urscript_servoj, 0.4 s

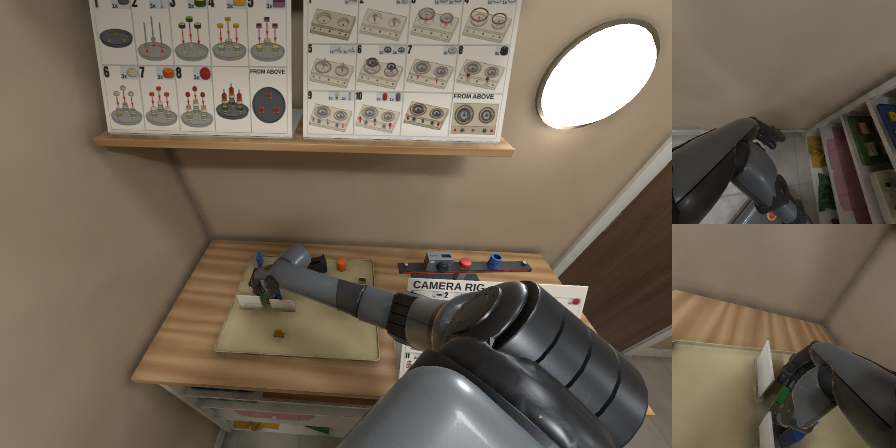R joints 21 25 -29 73 40 -43 8, 622 -173 925, -6 22 -97, 96 27 0, 28, tips 17 24 123, 26 69 125, 6 68 125, -13 40 67. L joints -28 6 9 74 61 -35 19, 245 303 725, 26 -76 -60, -49 -64 59, 96, tips 17 13 122, 29 -106 123, 6 -107 125, -18 -107 121. Torso joints 895. Base. Head -40 42. Camera 114 -54 1656, 57 -48 -67, -64 -77 0
servoj([0.3596, 0.4290, -0.5026, 1.2786, 0.7029, -0.7542, 0.1352]) # right
rq_move(181) # right
set_thumb([0.017, 0.024, 0.123]) # right
set_index([0.026, 0.069, 0.125]) # right
set_middle([0.006, 0.068, 0.125]) # right
set_ring([-0.013, 0.040, 0.067]) # right
servoj([-0.4801, 0.1101, 0.1657, 1.2855, 1.0676, -0.6025, 0.3343]) # left
rq_move(0) # left
set_thumb([0.017, 0.013, 0.122]) # left
set_index([0.029, -0.106, 0.123]) # left
set_middle([0.006, -0.107, 0.125]) # left
set_ring([-0.018, -0.107, 0.121]) # left
set_torso([0.895])
set_base([0.000, 0.000, 0.0000])
set_head([-0.6968, 0.7317])

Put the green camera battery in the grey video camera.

rq_move(210) # right
set_thumb([0.017, 0.027, 0.124]) # right
set_index([0.025, 0.062, 0.125]) # right
set_middle([0.006, 0.063, 0.125]) # right
set_base([0.000, 0.000, 0.0003])
